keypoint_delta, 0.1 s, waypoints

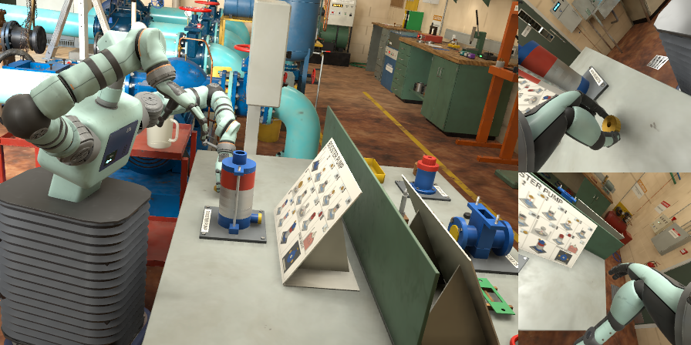R -140 334 1083, -1 100 0, 88 1 -47, 81, tips 13 -23 96, 18 100 97, 3 101 98. L -69 659 1554, 0 100 0, -4 0 100, 14, tips 13 -21 104, 14 -57 105, 6 -37 55. Base. Camera 690, 4 36 93, 99 -10 0

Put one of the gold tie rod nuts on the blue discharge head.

R500500499499501499500501500t500500500i500500500m500500500 L500451501500501485499501510t501487497i501513497m500500499 B500501500
